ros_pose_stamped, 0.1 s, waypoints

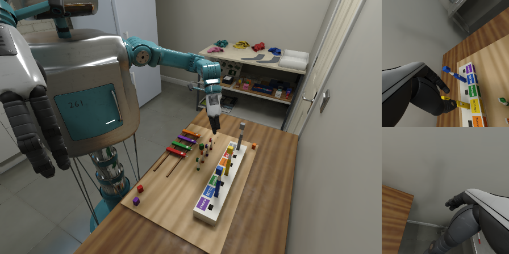R 565 -100 554, 0 0 -100, 100 0 0, 96, tips 15 -12 123, 21 106 124, 4 106 125. L 401 372 259, 12 11 -99, -84 54 -4, 9, tips 15 -30 125, 15 -64 125, 6 -44 74. Base. Camera 840 -67 732, -64 47 -61, 58 82 3
right_pose: {position: {x: 0.5647, y: -0.1004, z: 0.5543}, orientation: {x: -0.707, y: -0.707, z: 0.000, w: 0.001}}
right_gripper: {position: 0.0960}
right_thumb: {thumb_x: 0.0150, thumb_y: -0.0120, thumb_z: 0.1231}
right_index: {index_x: 0.0212, index_y: 0.1056, index_z: 0.1243}
right_middle: {middle_x: 0.0040, middle_y: 0.1063, middle_z: 0.1253}
left_pose: {position: {x: 0.4006, y: 0.3725, z: 0.2590}, orientation: {x: -0.481, y: 0.873, z: 0.020, w: 0.080}}
left_gripper: {position: 0.0092}
left_thumb: {thumb_x: 0.0151, thumb_y: -0.0295, thumb_z: 0.1246}
left_index: {index_x: 0.0152, index_y: -0.0640, index_z: 0.1255}
left_middle: {middle_x: 0.0063, middle_y: -0.0435, middle_z: 0.0739}
base: {forward: 0.0000, left: 0.0000, turn_left: 0.000}

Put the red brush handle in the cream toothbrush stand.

right_pose: {position: {x: 0.5643, y: -0.1003, z: 0.5538}, orientation: {x: -0.707, y: -0.707, z: 0.000, w: 0.000}}
left_pose: {position: {x: 0.3679, y: 0.3602, z: 0.2616}, orientation: {x: -0.402, y: 0.915, z: 0.019, w: 0.028}}
left_gripper: {position: 0.0085}
left_thumb: {thumb_x: 0.0143, thumb_y: -0.0297, thumb_z: 0.1237}
left_index: {index_x: 0.0150, index_y: -0.0636, index_z: 0.1254}
left_middle: {middle_x: 0.0061, middle_y: -0.0421, middle_z: 0.0725}
base: {forward: 0.0001, left: 0.0001, turn_left: 0.000}
